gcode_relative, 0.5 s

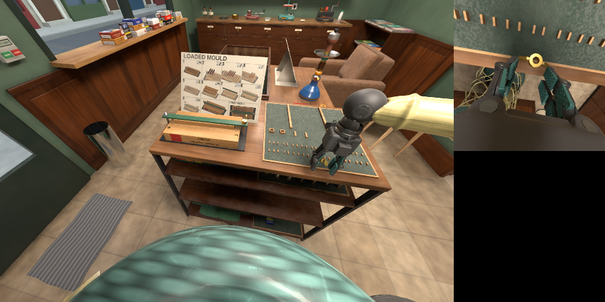R 501 -294 47, -9 1 -100, -19 -98 0, 51. Camera 128 10 492, 66 9 -74, 13 -99 0

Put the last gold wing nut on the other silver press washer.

G91 G1 X98.6 Y-72.8 Z12.7 A7.8 B33.8 C-14.3 S45.4
